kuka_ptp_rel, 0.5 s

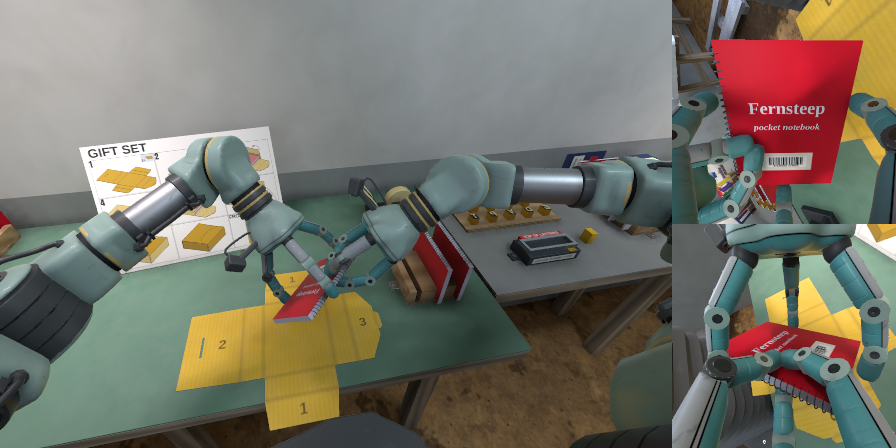R joints 103 71 -106 125 -69 46 -87, 417 -170 184, 16 77 -61, 43 -61 -66, 4, tips 0 -10 144, 6 0 145, -13 7 147. L joints 80 0 -70 69 -104 111 101, 433 -147 163, -49 -44 -75, 23 77 -60, 132, tips 0 73 146, 65 -37 147, -64 -37 147. Torso joints 358. Base. Camera 105 -38 554, 72 -31 -62, -40 -92 0

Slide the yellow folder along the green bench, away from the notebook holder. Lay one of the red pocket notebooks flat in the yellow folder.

R: GRIP(2.9)
R: SET_index({index_x 0.0, index_y 1.1, index_z 0.0})
R: SET_middle({middle_x -0.4, middle_y -1.3, middle_z -0.9})
L: PTP_REL {A1 -0.11, A2 -0.03, A3 -0.08, A4 -0.05, A5 -0.02, A6 -0.11, A7 -0.04}
L: GRIP(124.5)
L: SET_thumb({thumb_x 0.0, thumb_y 0.9, thumb_z 0.0})
L: SET_index({index_x -3.2, index_y 1.2, index_z 0.1})
L: SET_middle({middle_x 2.4, middle_y 1.1, middle_z 0.1})
